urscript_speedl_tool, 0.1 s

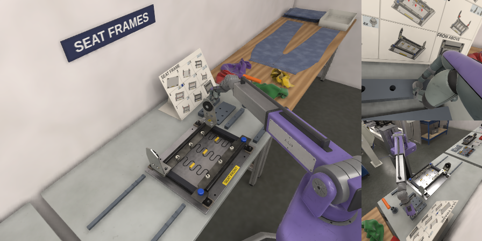R 158 961 1213, -20 97 -14, -36 6 93, 0, tips 15 36 121, 16 64 122, 7 33 77, -8 29 70, -17 31 61. Base. Camera 999, -3 68 74, 100 4 0

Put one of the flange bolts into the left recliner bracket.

speedl(in_tool([0.007, 0.001, -0.043, 0.00, 0.00, 0.00]), a=5)
rq_move(255)
set_thumb([0.004, -0.014, 0.005])
set_index([0.000, 0.000, 0.000])
set_middle([0.000, 0.002, -0.011])
set_ring([0.001, 0.001, -0.014])
set_little([0.000, 0.000, 0.000])
set_base([0.000, 0.000, 0.00])
